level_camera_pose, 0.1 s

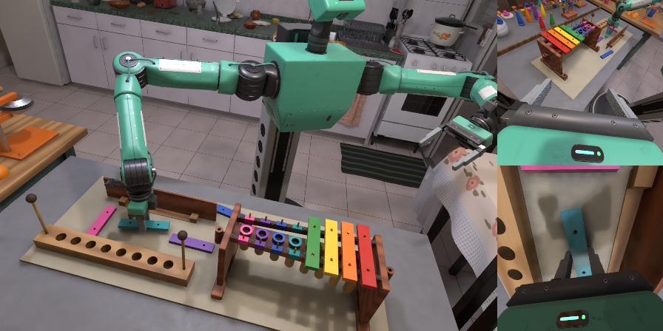R -261 774 679, 0 100 0, 0 0 100, 31. L 600 453 733, -76 59 -29, -36 0 93, 110. Base. Camera 811, 6 60 80, 100 -10 0
R435693420500600500500500600031 L650613433424559471464500593110 B500500500

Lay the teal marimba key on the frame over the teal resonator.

R436683419500600500491500600025
